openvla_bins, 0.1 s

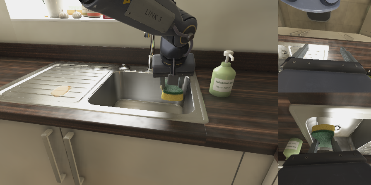R 105 -24 559, 11 54 84, -99 3 12, 42. L -596 -171 430, 0 89 45, -98 -9 17, 110. Camera 1232, 0 -89 -46

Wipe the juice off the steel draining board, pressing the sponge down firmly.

110 126 132 128 128 128 94 128 128 128 128 128 128 255
